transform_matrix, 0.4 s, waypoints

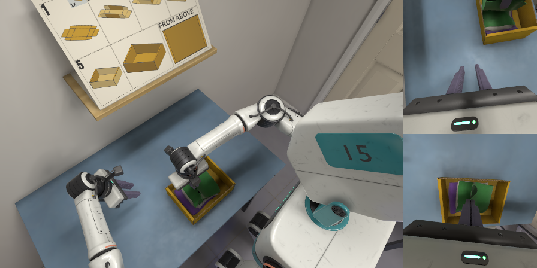R 421 87 87, -3 -15 -99, -19 -97 15, 2. L 573 261 81, -4 -42 -91, -99 11 0, 33. Base. Camera 184 331 969, 36 -41 -84, -73 -68 2
right matrix: 0.982 -0.189 -0.026 0.421 -0.190 -0.970 -0.151 0.087 0.003 0.153 -0.988 0.087; gripper: 0.002
left matrix: -0.097 -0.994 -0.042 0.573 -0.901 0.105 -0.420 0.261 0.422 -0.003 -0.906 0.081; gripper: 0.033
base: 0.000 0.000 0.000

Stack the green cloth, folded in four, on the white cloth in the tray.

right matrix: 0.980 -0.197 -0.028 0.422 -0.199 -0.968 -0.151 0.099 0.003 0.153 -0.988 0.082; gripper: 0.030
